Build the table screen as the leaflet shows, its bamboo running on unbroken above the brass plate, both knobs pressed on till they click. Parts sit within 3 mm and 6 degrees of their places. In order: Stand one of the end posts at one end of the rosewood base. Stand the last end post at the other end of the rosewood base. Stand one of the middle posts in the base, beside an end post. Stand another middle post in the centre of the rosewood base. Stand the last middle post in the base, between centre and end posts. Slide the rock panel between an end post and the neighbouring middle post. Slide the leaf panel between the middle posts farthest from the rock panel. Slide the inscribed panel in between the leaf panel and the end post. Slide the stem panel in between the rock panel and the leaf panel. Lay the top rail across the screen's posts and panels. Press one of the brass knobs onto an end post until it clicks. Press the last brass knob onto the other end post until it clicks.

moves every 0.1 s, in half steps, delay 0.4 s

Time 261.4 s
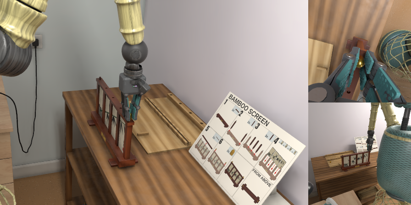C526 R495654548501600500409501459013e462481540

R500522500
R500524500
R500530500
R500532500
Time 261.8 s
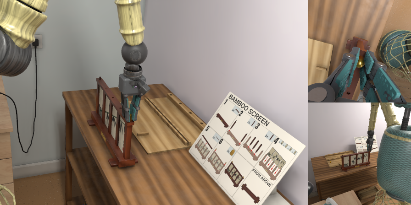C526 R495655548501600500409501459013e463482540

R503500501
hold
hold
hold
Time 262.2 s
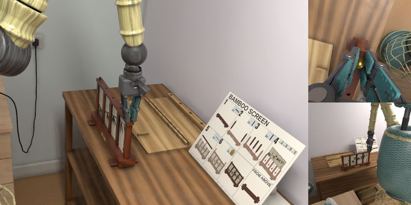C526 R495656548501600500409501459014e465482540

R497498499
hold
hold
hold
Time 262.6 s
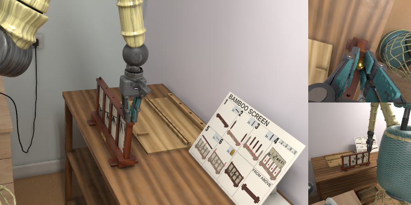C526 R496656548500600500409500459013e464483541

R498498501500500500516
hold
hold
hold
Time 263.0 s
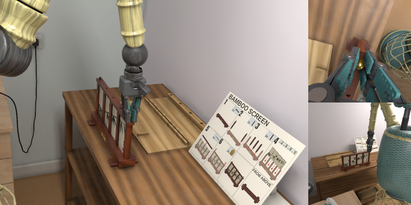C526 R496656547500600500409500459013e465482540

hold
hold
R498478501500500500519
R499454503500498500500
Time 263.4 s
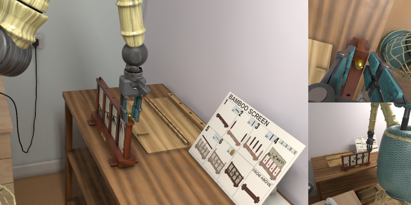C526 R495656548500600500409500459029e464482540

R497438522500488500500
R497440547500476500500
R500468574500468500500
R504498592500464500500
R506520595500464500500
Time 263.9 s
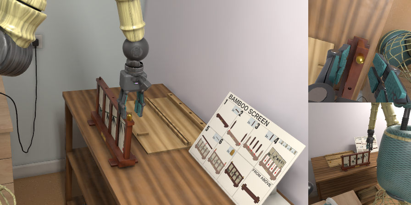C526 R496650548500600501409500458048e459479539

R503528594500464500500
R500530593500466500500
R501530595502464499500
R501534595503464501500
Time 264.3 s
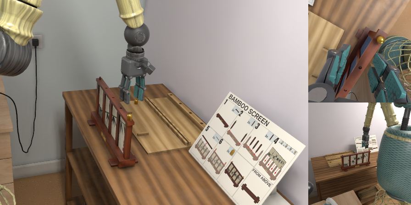C526 R496644565500600500422500437048e448477545

R502534592503466501500e528536543
R502534592502466499500e524538545
R502532592502464499500
R500532593502464499500
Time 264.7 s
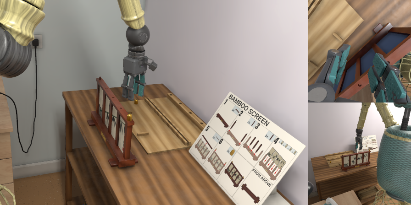C526 R496651586501600500442500418048e451484558

R502532592502466499500
R502532592500466500500
R502532592500464500500
R501532595503464501500
